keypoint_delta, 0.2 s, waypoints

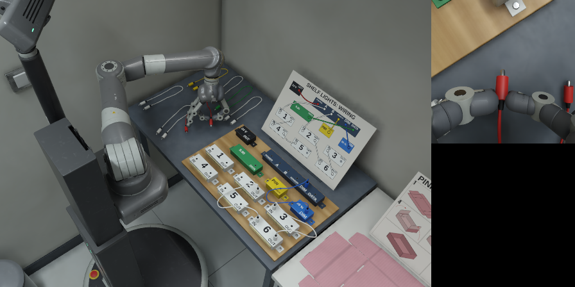R -26 1294 1225, -3 96 -29, -100 -5 -6, 6, tips 0 -17 158, 30 95 176, 0 12 161, -30 95 176. Base. Camera 2187, 0 76 64, 100 0 0

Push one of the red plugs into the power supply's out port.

R520489473499507535511509536t500513492i500499500m500479486r500499501 B500500500
